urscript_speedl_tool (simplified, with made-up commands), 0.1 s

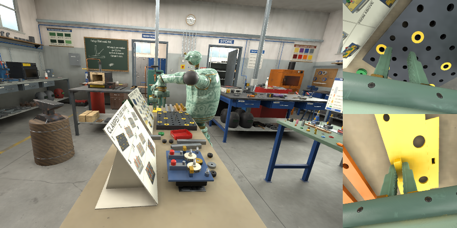R -156 402 1611, 0 100 0, 100 0 0, 11. L -61 278 1207, 1 100 -1, 83 0 56, 30. Base. Camera 1264, 1 27 96, 100 -5 0

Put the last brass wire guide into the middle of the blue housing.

right: speedl(in_tool([0.042, 0.027, -0.195, 0.00, 0.00, 0.00]), a=5)
right: rq_move(254)
left: speedl(in_tool([0.233, 0.045, 0.036, -0.01, 0.01, -0.44]), a=5)
left: rq_move(167)
set_base([0.000, 0.000, 0.00])
